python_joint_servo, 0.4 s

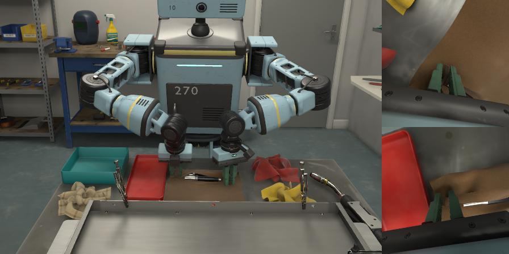R joints 105 22 -103 95 -78 81 -110, 404 -73 18, -34 0 -94, 0 100 0, 15. L joints 106 29 -103 104 -99 76 -78, 454 110 17, 0 0 -100, 43 -90 0, 14. Torso joints 446. Base. Camera 1607 13 659, -93 -3 -36, -3 100 1
right.servo_j([1.841, 0.383, -1.805, 1.656, -1.368, 1.413, -1.913])
right.gripper.move(0.015)
left.servo_j([1.852, 0.513, -1.795, 1.813, -1.732, 1.330, -1.363])
left.gripper.move(0.014)
torso.move(0.446)
base.move(0.000, 0.000, 0.000)

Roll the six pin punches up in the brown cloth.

right.gripper.move(0.010)
left.gripper.move(0.010)
